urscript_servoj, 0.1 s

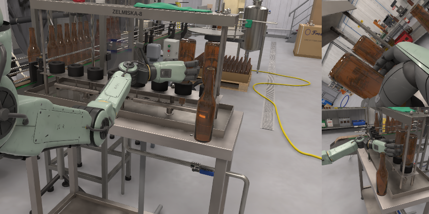R joints -53 57 48 -78 -55 161, 760 600 234, 80 60 0, 60 -80 0, 67, tips 20 12 149, 27 99 150, 5 98 150, -16 98 145. Torso joints 577. Camera 158 -426 498, 41 84 -36, 91 -42 6
servoj([-0.9243, 1.0032, 0.8460, -1.3662, -0.9547, 2.8021])
rq_move(106)
set_thumb([0.020, 0.012, 0.149])
set_index([0.027, 0.099, 0.150])
set_middle([0.005, 0.098, 0.150])
set_ring([-0.016, 0.098, 0.145])
set_torso([0.577])

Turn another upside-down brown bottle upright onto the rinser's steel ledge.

servoj([-0.9239, 1.0028, 0.8464, -1.3649, -0.9546, 2.8003])
rq_move(118)
set_thumb([0.020, 0.011, 0.149])
set_index([0.027, 0.094, 0.150])
set_middle([0.005, 0.093, 0.150])
set_ring([-0.016, 0.093, 0.145])
